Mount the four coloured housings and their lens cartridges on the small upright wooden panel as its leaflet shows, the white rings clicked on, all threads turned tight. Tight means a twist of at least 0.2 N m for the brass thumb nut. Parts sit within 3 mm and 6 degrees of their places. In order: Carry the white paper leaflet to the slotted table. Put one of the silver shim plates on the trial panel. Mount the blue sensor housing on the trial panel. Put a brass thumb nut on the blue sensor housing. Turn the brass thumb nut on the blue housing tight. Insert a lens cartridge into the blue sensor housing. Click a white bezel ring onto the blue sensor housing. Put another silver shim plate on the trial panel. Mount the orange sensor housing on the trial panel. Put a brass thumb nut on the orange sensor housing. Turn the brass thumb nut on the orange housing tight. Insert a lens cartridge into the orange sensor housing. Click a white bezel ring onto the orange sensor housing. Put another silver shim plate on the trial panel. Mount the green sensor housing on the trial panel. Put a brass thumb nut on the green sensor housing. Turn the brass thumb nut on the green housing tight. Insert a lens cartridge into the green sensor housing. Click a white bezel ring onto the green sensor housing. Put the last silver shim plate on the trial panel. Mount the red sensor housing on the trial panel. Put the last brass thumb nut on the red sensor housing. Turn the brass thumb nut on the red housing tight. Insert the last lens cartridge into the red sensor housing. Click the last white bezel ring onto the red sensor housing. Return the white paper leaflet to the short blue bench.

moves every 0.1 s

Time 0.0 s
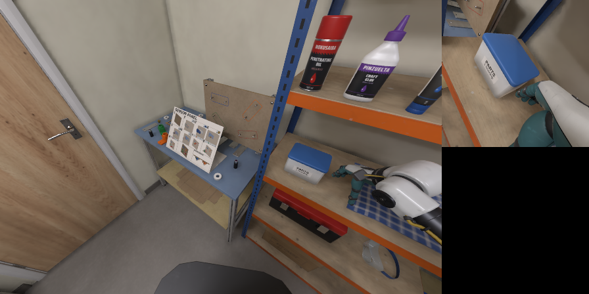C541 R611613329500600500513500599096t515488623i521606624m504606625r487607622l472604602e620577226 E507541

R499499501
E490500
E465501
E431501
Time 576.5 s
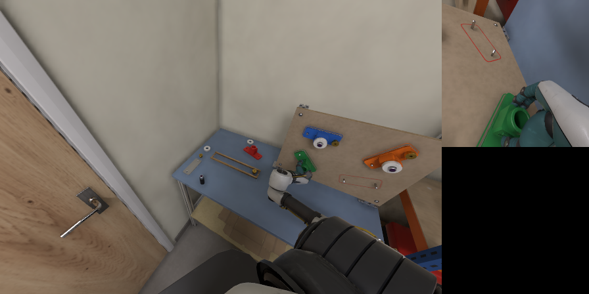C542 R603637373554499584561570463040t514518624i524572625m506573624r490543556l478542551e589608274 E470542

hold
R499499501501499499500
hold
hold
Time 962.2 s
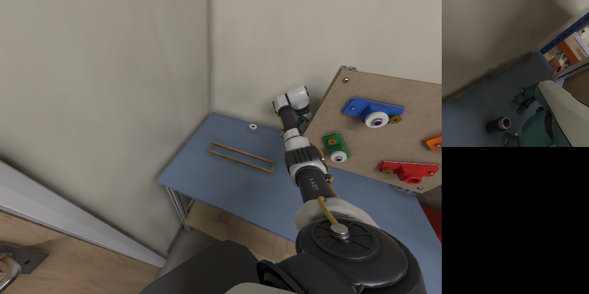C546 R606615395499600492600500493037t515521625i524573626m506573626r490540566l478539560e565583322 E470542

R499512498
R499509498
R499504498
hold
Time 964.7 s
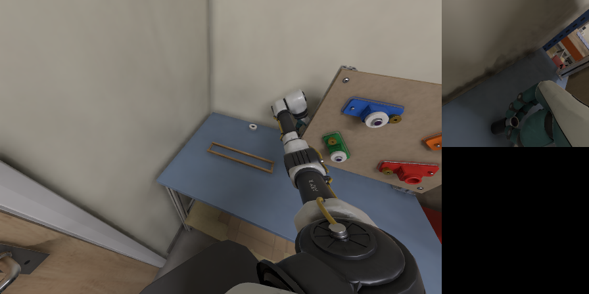C546 R606619395499600493600500492010t515533624i525556625m506559625r490540558l479540553e565585321 E470542

R490481502
R483481508503497501500r499501499l500501498
R477487512505495502500
R471492517508494504500
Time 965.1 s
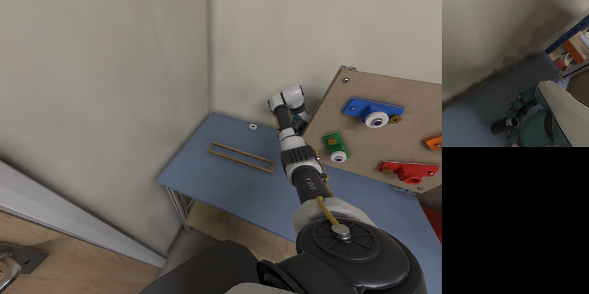C546 R599613399498600497600502496010t515533624i525556625m506559625r490541557l478541551e562584323 E470542

R467493520511494506500r500501499
R461492522514494509500
R456489521515495511500
R453486519516497512500
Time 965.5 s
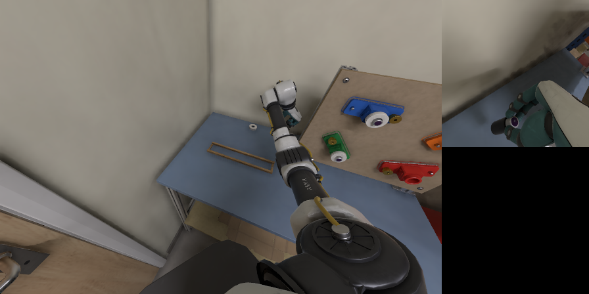C546 R583611408485598514599514505010t515533624i525556625m506559625r490542556l478541551e558586323 E470542

R452484517516497512500
R450483513516497513500
R448484508516496514500
R446485502515496514500
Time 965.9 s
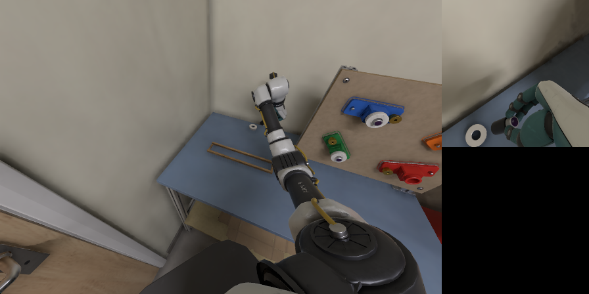C546 R563605414468588534595529514010t515533624i525556625m506559625r490542556l478541551e556589321 E470542

R446485497513495515500
R446485492511495515500
R446485488510494516500
R446486483508494516500
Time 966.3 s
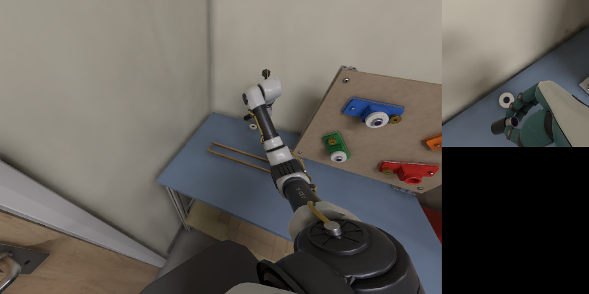C546 R541599412449574543586544525010t515533624i525556625m506559625r490542556l478541551e556595317 E470542

R448486479507494516500
R450487475505494516500
R452487471504493515500
R454487467503493515500
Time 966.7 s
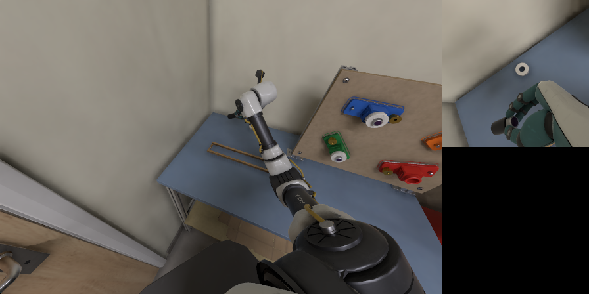C546 R521594403432559543573559535010t515533624i525556625m506559625r490542556l478541551e556601313 E470542

R455487464502493514500
R458487461500493514500
R460488459499492513500
R463488456498492513500
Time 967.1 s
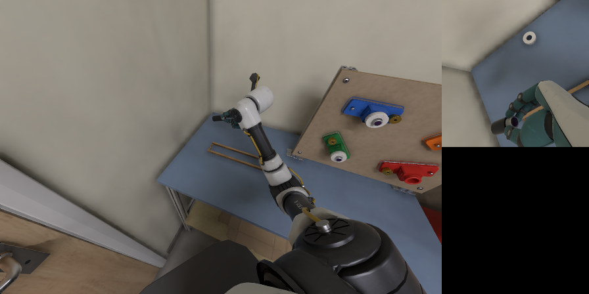C546 R504589387419545537558570542010t515533624i525556625m506559625r490542556l478541551e556606308 E470542

R468489457498492511500
R480492470499495507500
hold
R498498497
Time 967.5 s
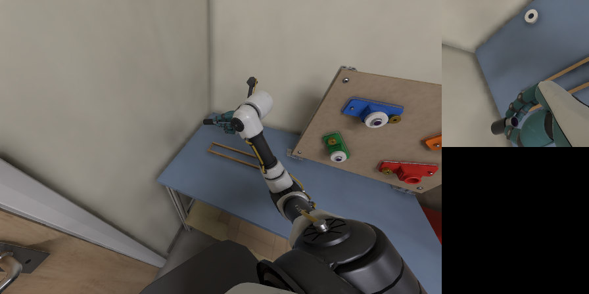C546 R497587378413538532549575543010t515533624i525556625m506559625r490542556l478541551e557609305 E470542

hold
R499498499500499500500
hold
hold
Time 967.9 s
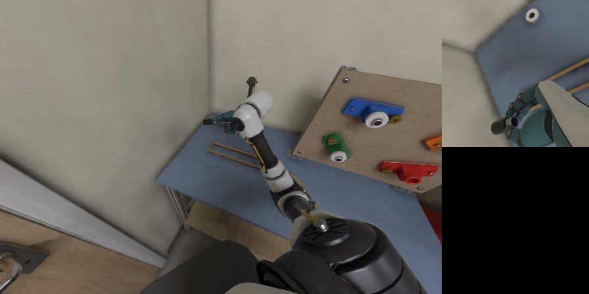C546 R497587378413538531549575544010t515533624i525556625m506559625r490542556l478541551e558608305 E470542

hold
hold
hold
R499498500
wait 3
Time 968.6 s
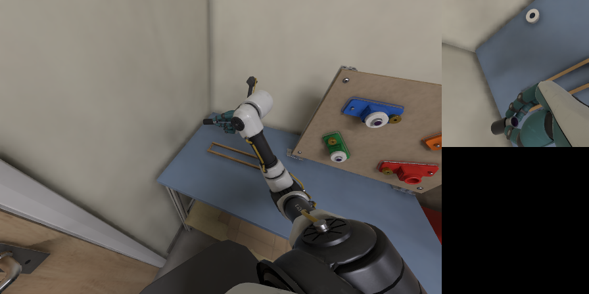C546 R497587378413538531549575544010t515533624i525556625m506559625r490542556l478541551e557608305 E470542

Rt504520493i497489496m500490495r500501500
B500501496
B499501488
B498502478
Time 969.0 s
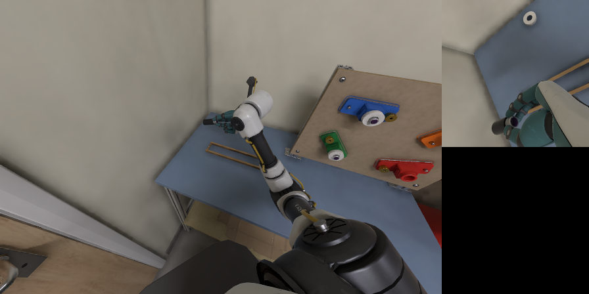C546 R497587378413538531549575544010t516533624i524557626m506559625r490543556l478541551e557608305 E470542

B497504469
B497505461
B496505454
B495506446
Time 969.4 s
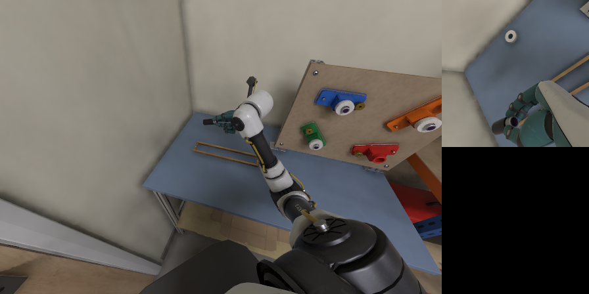C546 R497587378413538531549575544010t516533624i524557626m506559625r490543556l478541551e556608307 E470542

B495507439
B495508432
B494509427
B494509423
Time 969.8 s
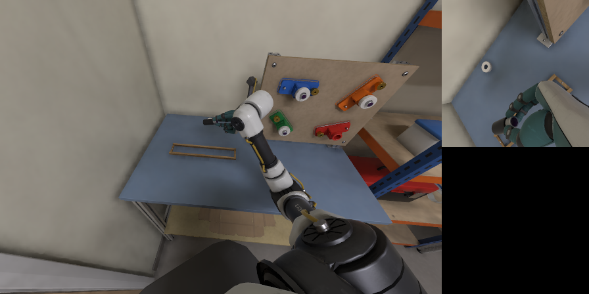C546 R497587378413538531549575544010t516533624i524557626m506559625r490543556l478541551e555608307 E470542

B494510419
Rt502520493 B493510417
B493510416
B493510416
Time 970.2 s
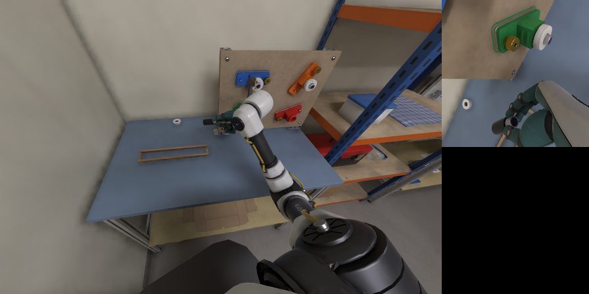C546 R497587378413538531549575544010t516533624i524557626m506559625r490543556l478541551e555608308 E470542

B493510416
B493510418
B494510421
B494509424
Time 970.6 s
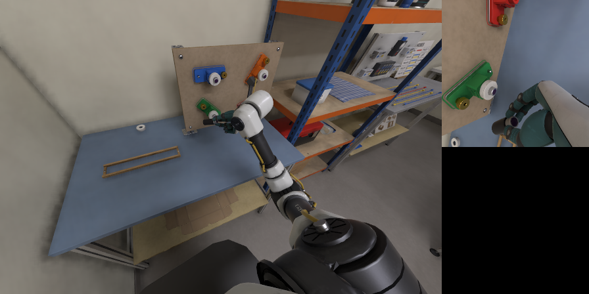C546 R497587378413538531549575544010t516533624i524557626m506559625r490543556l478541551e555608308 E470542

B494508429
B495508434
B495507439
Rt501520493m500491496 B496506447
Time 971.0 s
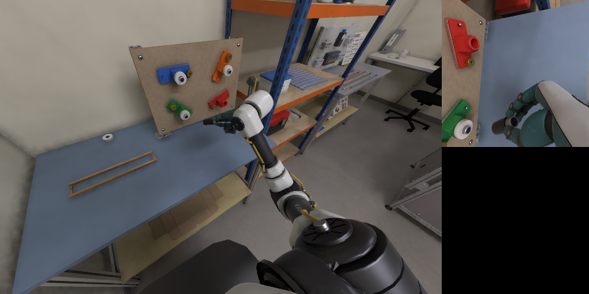C546 R497587378413538531549575544010t516533624i524557626m506559625r490543556l478541551e556608307 E470542

B496505455
B497505462
B497504471
B498502480
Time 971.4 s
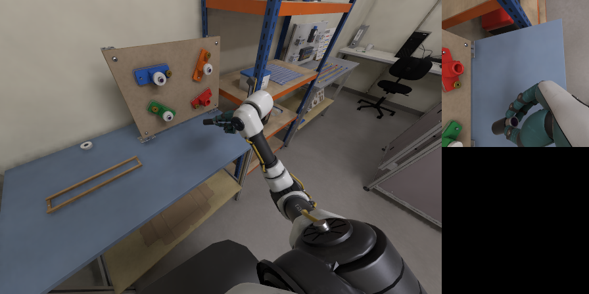C546 R497587378413538531549575544010t516533624i524557626m506559625r490543556l478541551e557608306 E470542

B499501490
hold
hold
hold
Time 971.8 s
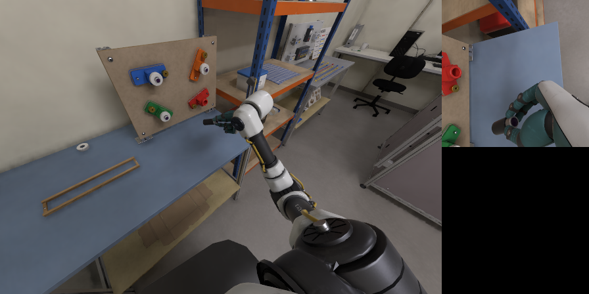C546 R497587378413538531549575544010t516533624i524557626m506559625r490543556l478541551e557608305 E470542

hold
hold
R501501503500505505500
R503504508500510509500
R507508518499513512500
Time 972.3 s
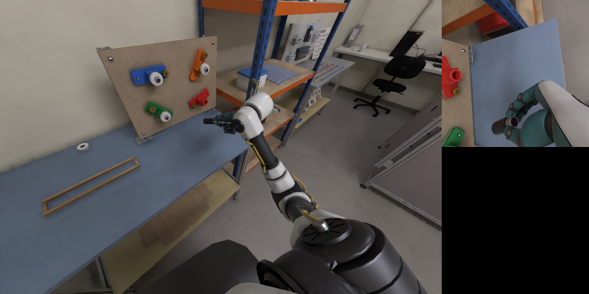C546 R498588380413533536547578541010t516533624i524557626m506559625r490543556l478541551e559609304 E470542

R509511526499513513500
R511514534500514513500
R511516538500514513500
R509516540500514512500
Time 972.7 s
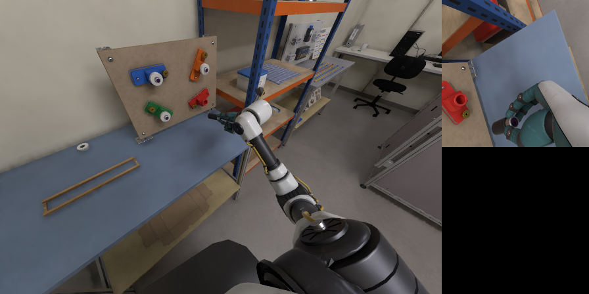C546 R502593393416519551540586532010t516533624i524557626m506559625r490543556l478541551e562609302 E470542

R506515540500514513500
R501512538500514513500
R496509535500513512500
R487504530500510509500
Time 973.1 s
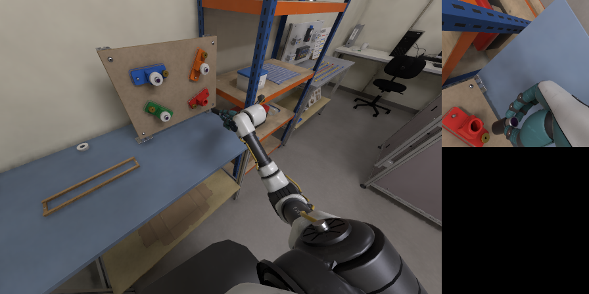C546 R503598409425506565530592525010t516533624i524557626m506559625r490543556l478541551e554610304 E470542

R481500524500507506500
R484498514500504503500
R492498505
hold
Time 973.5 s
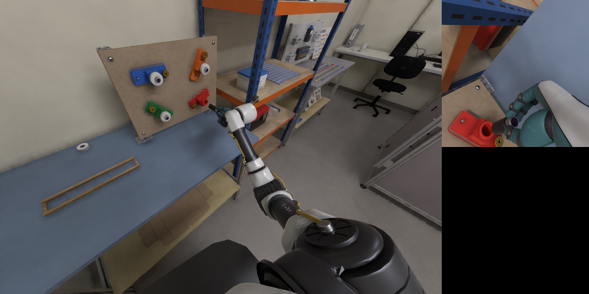C546 R499599416429503570526594523010t516533624i524557626m506559625r490543556l478541551e544610306 E470542

hold
hold
hold
R492498506501501501500
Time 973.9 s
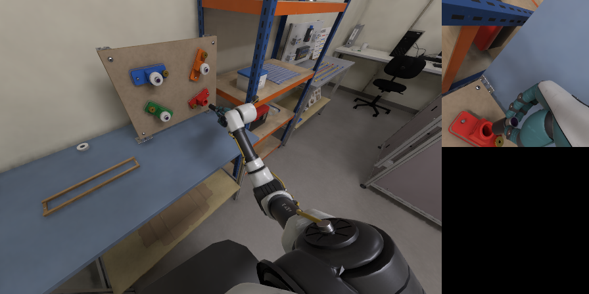C546 R499599416429503570526594523010t516533624i524557626m506559625r490543556l478541551e544610307 E470542

R486499512501503501500
R481499516501504501500
R482500515501504501500
R488499509i497488495
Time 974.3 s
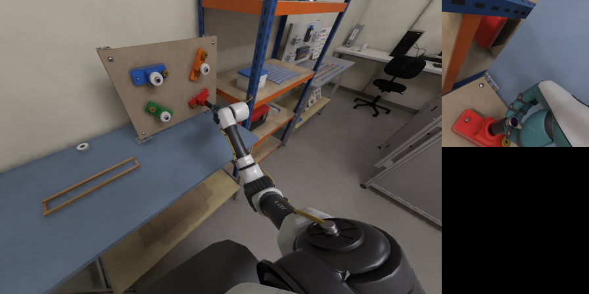C546 R493599422432501573526594523010t516533624i524557626m506559625r490543556l478541551e534608309 E470542

hold
hold
hold
hold
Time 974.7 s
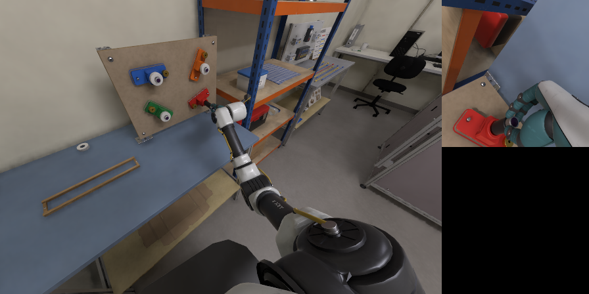C546 R492599423432500574526594523010t515533624i524556625m506559625r490543556l478541551e532608309 E470542

hold
R499498499
R498498500
R497498502
R496498503
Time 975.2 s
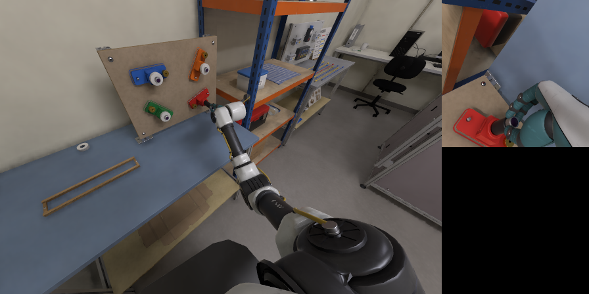C546 R491599424432500574525594523010t515533624i524556625m506559625r490543556l478541551e532608310 E470542

R495498503
R495498503500499499500
R495498503
R495498503
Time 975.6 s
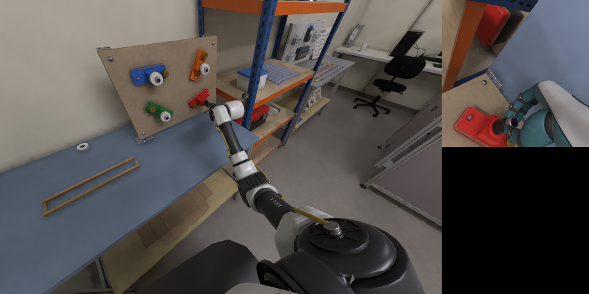C546 R489599426432501573526594523010t515533624i524556625m506559625r490543556l478541551e530606311 E470542

R495498503
R495498503
R495498503
R495498503
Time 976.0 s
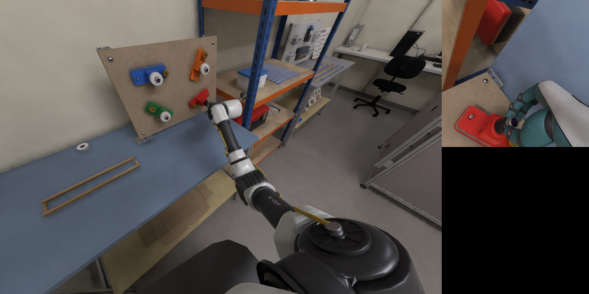C546 R488599427432501573526594523010t515533624i524556625m506559625r490543556l478541551e527605312 E470542

R495498503
R495498504
R494498504
R494498504
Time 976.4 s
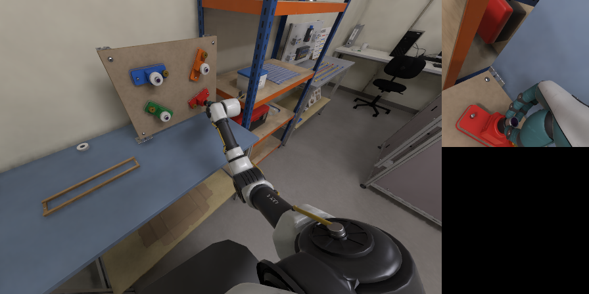C546 R486599430432501573526594523010t515532624i524556625m506559625r490543556l478541551e525603313 E470542

R494499503
R494499503
R494499503
R494499503
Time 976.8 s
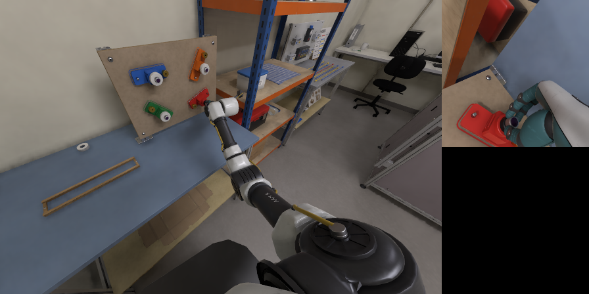C546 R484599431432501573526594523010t516532624i524556625m506559625r490543556l478541551e523602315 E470542

R494499503
R494499503
R494499503
R494499503
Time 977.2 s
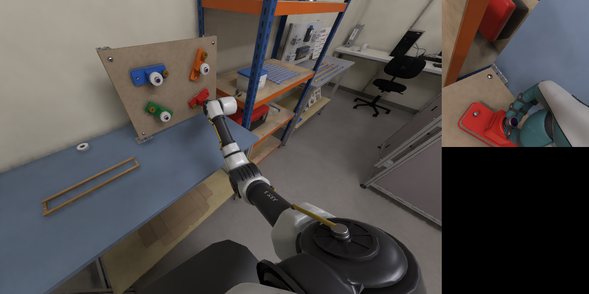C546 R483599433432501573526594523010t516532624i524556625m506559625r490543556l478541551e522600316 E470542

R499498498m500492497
hold
hold
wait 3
R498499498t501517494i497490496m500493497
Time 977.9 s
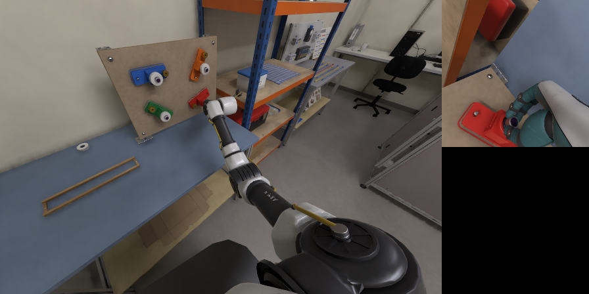C546 R483599433432501573526594523010t516532624i524556625m506559625r490543556l478541551e522600316 E470542

Rt500507498i499496499m500497499
Rt500499500i500501500m500501500
Rt500497500i500503500m500503500
Rt500496500i500505500m500505500
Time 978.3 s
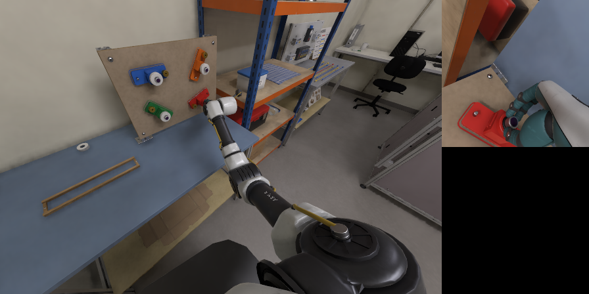C546 R483599433432501573526594523015t516530624i524558625m506561625r490543556l478541551e522600316 E470542

Rt500487500i500515500m500515500r500499502l500500502
Ri500518499r500498506l500499503
Rt500494500i500519499m500508500r500499505l501498506
Ri499506500
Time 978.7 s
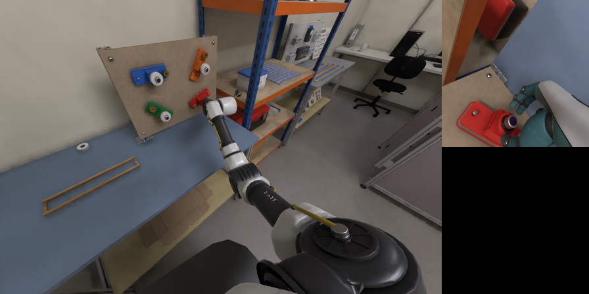C546 R483599433432501573526594523042t516519624i524578624m506574625r490541561l479540556e522600315 E470542

Ri499499501r500500502l500500503
R501498498t499500500i500496501r500500502l500500502
R502498496i500497500r500500502l500500502
R505498493r500500502
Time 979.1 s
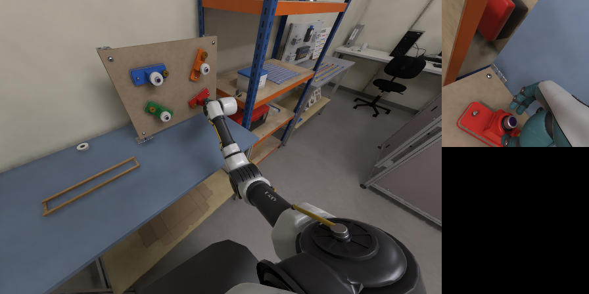C546 R483599432432501573526594523040t515519624i524575625m506574625r490541564l478539558e522600315 E470542

R510498487
R515498482r500499501l501500501
R519498478r500499501
R520498476r500499501
